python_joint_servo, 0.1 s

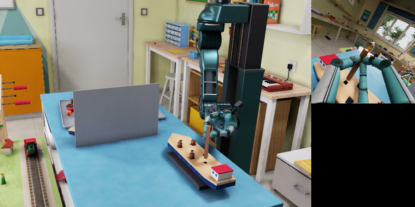R joints -79 22 97 1 -28 89, 292 598 167, 77 63 1, 63 -77 0, 5, tips 0 -17 153, 7 4 149, -7 4 149. Torso joints 541. Base. Camera 690 1544 624, -21 -92 -34, -98 21 3
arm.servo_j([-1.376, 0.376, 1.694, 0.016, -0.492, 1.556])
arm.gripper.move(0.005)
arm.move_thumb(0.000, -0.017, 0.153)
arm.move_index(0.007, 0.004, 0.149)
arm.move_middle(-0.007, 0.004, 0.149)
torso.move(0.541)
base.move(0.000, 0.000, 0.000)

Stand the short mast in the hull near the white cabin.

arm.servo_j([-1.297, 0.350, 1.733, 0.429, -0.546, 1.200])
arm.gripper.move(0.000)
arm.move_thumb(0.000, 0.003, 0.143)
arm.move_index(-0.006, -0.003, 0.140)
arm.move_middle(0.005, -0.003, 0.141)
